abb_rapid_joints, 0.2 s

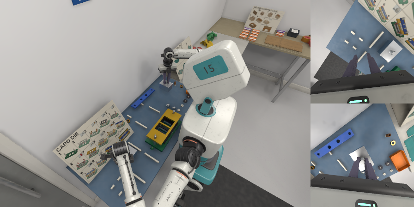R joints 119 58 -106 100 -74 96 -96, 450 -317 1057, 0 0 -100, -69 -73 0, 20. L joints 132 90 -118 128 98 -101 83, 312 384 1001, 0 0 -100, 70 -71 0, 38. Torso joints 373. Base. Camera 39 569 1896, 33 -57 -75, -86 -51 2
T_ROB_R: MoveAbsJ [119.1,58.1,-106.5,99.8,-73.9,96.0,-96.1], vmax, fine, tool0;
T_ROB_R: g_MoveTo 19.5;
T_ROB_L: MoveAbsJ [131.7,90.4,-118.1,127.9,98.0,-100.8,82.8], vmax, fine, tool0;
T_ROB_L: g_MoveTo 37.5;
Set_torso [373.0];
Set_base [0.0,0.0,0.0];

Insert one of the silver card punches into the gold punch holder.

T_ROB_R: MoveAbsJ [121.1,55.6,-104.8,106.3,-70.6,96.1,-87.5], vmax, fine, tool0;
T_ROB_R: g_MoveTo 0.0;
T_ROB_L: MoveAbsJ [131.7,90.7,-118.1,128.1,97.9,-100.8,82.7], vmax, fine, tool0;
Set_base [-0.1,0.0,0.0];
